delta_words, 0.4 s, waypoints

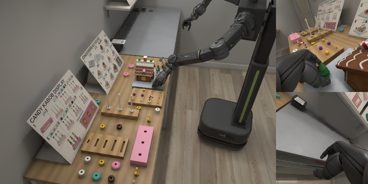R 399 806 1895, 0 100 0, -78 0 62, 20, tips 13 17 105, 13 62 106, 5 36 62, -8 34 56, -18 33 50. L 100 928 1270, -42 89 18, 44 2 90, 20, tips 12 -16 105, 12 -62 105, 6 -37 60, -9 -35 52, -19 -34 47. Base. Camera 969, -1 62 79, 100 1 0

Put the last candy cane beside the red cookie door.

R right 0 close 1t500500500m500500500r500500500l499500500 L right 8 up 39 near 17 tipnear 10 cw 8 tipright 5 open 1t500501500m500500502r500500503l500500501 B500500500
